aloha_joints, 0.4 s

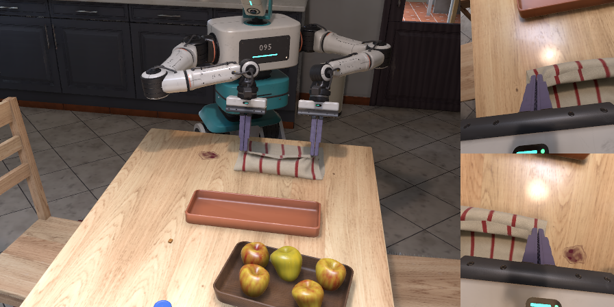R joints 84 45 -80 125 77 -102 110, 409 -189 79, 20 -13 -97, -53 -85 0, 2. L joints 91 26 -91 102 71 -71 47, 528 11 81, 38 -24 -89, -53 -85 0, 2. Torso joints 258. Base. Camera 1801 -792 867, -82 33 -47, 37 93 1
[1.582, 0.450, -1.585, 1.777, 1.240, -1.233, 0.826, 0.02, 1.469, 0.778, -1.394, 2.177, 1.340, -1.787, 1.912, 0.02, 0.258, 0.000, 0.000, 0.000]

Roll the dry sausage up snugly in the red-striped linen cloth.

[1.516, 0.534, -1.631, 1.918, 1.138, -1.204, 0.906, 0.02, 1.411, 0.740, -1.479, 2.245, 1.257, -1.744, 2.030, 0.02, 0.257, 0.000, 0.000, 0.000]
